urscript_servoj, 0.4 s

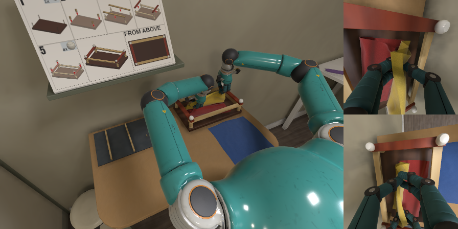R joints 118 62 -77 87 -94 91 49, 620 -213 135, 22 -14 -97, -98 -5 -21, 0, tips 0 -4 143, 12 2 144, -12 4 145. L joints 127 32 -93 79 -101 67 82, 630 -54 81, 45 -5 -89, 89 5 45, 0, tips 0 10 143, 12 -2 145, -12 -2 145. Torso joints 380. Base. Camera -29 322 719, 68 -24 -69, -36 -93 -3
servoj([2.0569, 1.0812, -1.3462, 1.5208, -1.6452, 1.5858, 0.8588]) # right
rq_move(255) # right
set_thumb([0.000, -0.004, 0.143]) # right
set_index([0.012, 0.002, 0.144]) # right
set_middle([-0.012, 0.004, 0.145]) # right
servoj([2.2198, 0.5542, -1.6283, 1.3849, -1.7639, 1.1715, 1.4386]) # left
rq_move(255) # left
set_thumb([0.000, 0.010, 0.143]) # left
set_index([0.012, -0.002, 0.145]) # left
set_middle([-0.012, -0.002, 0.145]) # left
set_torso([0.380])
set_base([0.000, 0.000, 0.0000])

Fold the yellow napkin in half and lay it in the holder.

servoj([2.0618, 1.0822, -1.3438, 1.5261, -1.6623, 1.5772, 0.8666]) # right
set_thumb([0.000, 0.002, 0.140]) # right
set_index([0.012, -0.002, 0.142]) # right
set_middle([-0.012, -0.002, 0.142]) # right
servoj([2.2244, 0.5541, -1.6452, 1.3975, -1.8176, 1.1571, 1.4715]) # left
set_thumb([0.000, 0.003, 0.140]) # left
set_index([0.012, 0.004, 0.142]) # left
set_middle([-0.012, 0.004, 0.142]) # left
set_base([0.000, 0.000, 0.0003])
